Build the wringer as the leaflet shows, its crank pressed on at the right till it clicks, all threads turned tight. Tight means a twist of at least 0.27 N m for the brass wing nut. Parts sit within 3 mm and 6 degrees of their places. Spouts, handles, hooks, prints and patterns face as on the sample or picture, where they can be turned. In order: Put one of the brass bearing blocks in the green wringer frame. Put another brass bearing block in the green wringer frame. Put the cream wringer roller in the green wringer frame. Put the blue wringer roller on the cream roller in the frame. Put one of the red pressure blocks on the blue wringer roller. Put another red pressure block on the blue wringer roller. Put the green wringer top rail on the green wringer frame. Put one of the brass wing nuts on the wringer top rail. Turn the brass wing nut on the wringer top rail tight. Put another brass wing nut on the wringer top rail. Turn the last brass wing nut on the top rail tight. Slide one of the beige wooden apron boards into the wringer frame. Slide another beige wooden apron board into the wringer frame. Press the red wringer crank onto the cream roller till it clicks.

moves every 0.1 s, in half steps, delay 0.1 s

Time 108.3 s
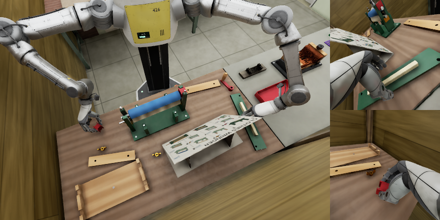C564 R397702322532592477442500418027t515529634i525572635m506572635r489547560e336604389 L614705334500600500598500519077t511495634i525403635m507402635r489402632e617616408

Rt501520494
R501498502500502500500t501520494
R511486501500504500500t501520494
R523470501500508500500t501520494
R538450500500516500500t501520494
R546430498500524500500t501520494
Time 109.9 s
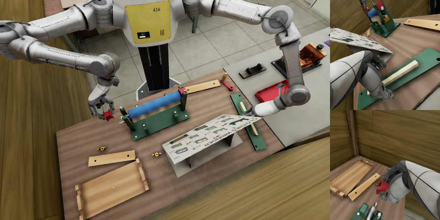C564 R428660321517592466411499454027t515529634i525572635m506572635r489547560e365591362 L614705334500600500598500519077t511495634i525403635m507402635r489402632e617615408

R559472519500508500500t501520494e582440479
R536484513500506500500t501520494e556450492
R520492510t500519494m500487495e533468498
Rt500519494e513480502
Rt500519495
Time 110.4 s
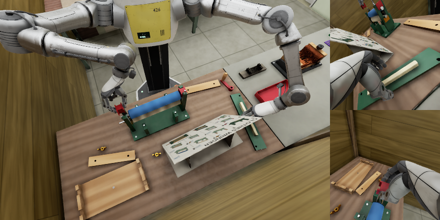C564 R444652326513592464408499462027t515530634i525572635m507574635r489547560e383578357 L614705334500600500598500519077t511495634i525403635m507402635r489402632e617615408

R496502501501500497500t500520494m499489496
Rt500520494
Rt500520494
Rt500520494
Rt500520494
Rt500520494
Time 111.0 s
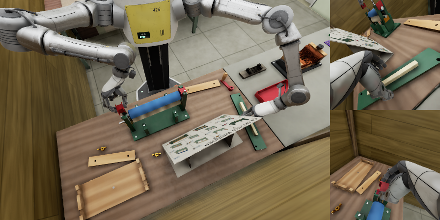C564 R445652326514592464407500462027t515529634i525571635m507573635r489547560e383577357 L614705334500600500598500519077t511495634i525403635m507402635r489402632e617615408

Rt500520494
Rt500520494
Rt500520494
Rt500520494
R494500502t500520494
Rt500520494
Rt500520494
R499502503t500520494
Rt500520494
R498504501503504497500t500520494
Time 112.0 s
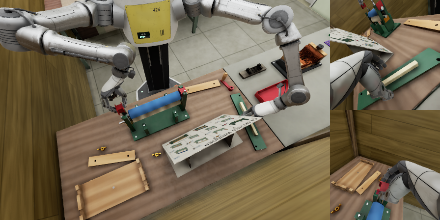C564 R444652326514592464407500462027t515529634i525571635m507573635r489547560e382577358 L614705334500600500598500519077t511495634i525403635m507402635r489402632e617615408

R496508499508508491500t500520494
R494516500510508491500t500520494
R494524500508506493500t500520494
R496530501t500520494
R499532503501502497500t500520494
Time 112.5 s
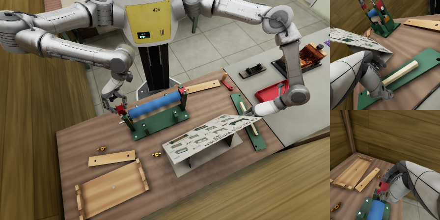C564 R444655325517593469406506467027t515529634i525571635m507573635r489547560e380580357 L614705334500600500598500519077t511495634i525403635m507402635r489402632e617615408

R499530503t500520494
R499528503t500520494
R497518503t500520494
Rt500520494
R499502503t500520494i499490497
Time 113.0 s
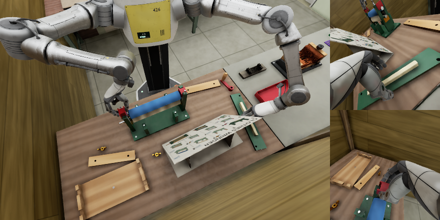C564 R444662325518593469406508468027t515529634i525571635m507573635r489547560e381584355 L614705334500600500598500519077t511495634i525403635m507402635r489402632e617615408

Rt500520494
Rt499519495i499491498
R498506501t499516496i499492498m500491497
R498514501503500501500t499514496i499493498m500492497
R498516501509500503500t499513497i500494499
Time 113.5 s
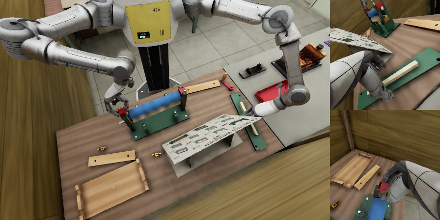C564 R444662325518593469406508468027t515529634i525571635m507573635r489547560e381584355 L614705334500600500598500519077t511495634i525403635m507402635r489402632e617615408

R499514498517500507500t499513497m500493498
R501512497522500510500t499512497
R501510497524500509500t499512497i499495499
R499510498524500509500t499511497
R499512498522500510500t499511497
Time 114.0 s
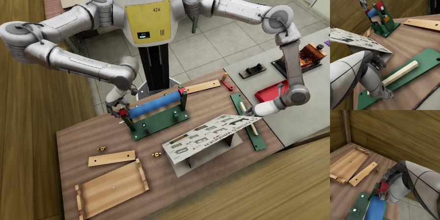C564 R444665325512598483405506469028t515529634i526572636m507574636r489547560e384586353 L614705334500600500598500519077t511495634i525403635m507402635r489402632e617615408

R501512497522498510500t499511497
R501510497520498508500t499510498i499495499m499494498
R499508498515500506500t499504499i500498499m500497499
Rt500499500i501500500m501500500
Ri500501500m500501500
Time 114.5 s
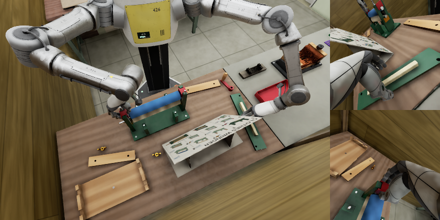C564 R444668325504600501405504469028t515529634i526572635m507574636r489547560e389589351 L614705334500600500598500519077t511495634i525403635m507402635r489402632e617615408

Rt500499500
Rt500499500i499501500m500501500
Rt500498500i500502500m500502500
Rt499497500i500504500m500504499
Ri500504500m500503499r500499502
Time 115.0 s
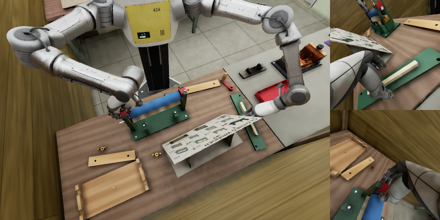C564 R444668325504600502405505470033t515526634i526574636m507576636r489547560e389589351 L614705334500600500598500520077t511495634i525403635m507402635r489402632e617615408

Rm500501500r500498506
Rr500497507
Rr500498507
Rr500499505
hold
